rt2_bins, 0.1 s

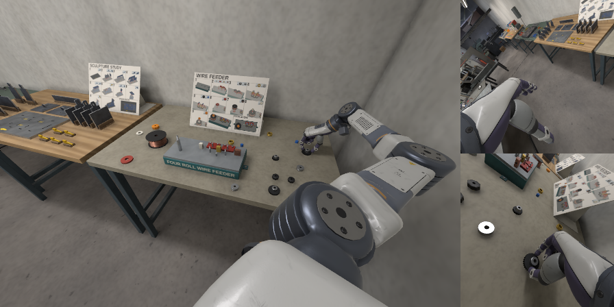R 159 -788 24, -1 0 -100, 99 14 -1, 16, tips 15 25 124, 15 69 125, 6 43 74, -10 40 66, -21 39 60. L 515 366 574, 0 0 -100, -100 0 0, 96, tips 15 12 123, 21 -106 124, 4 -106 125, -13 -107 122, -28 -104 102. Base. Head -55 40. Camera 100 -69 508, 45 -63 -64, -81 -58 0

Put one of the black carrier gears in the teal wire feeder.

0 128 128 128 128 128 128 211 128 128 128 128 128 128 128 128 128 128 128 128 128 128 128 128 128 128 128 128 128 0 128 128 128 128 128 128 128 128 128 128 128 128 128 128 128 128 128 128 128 128
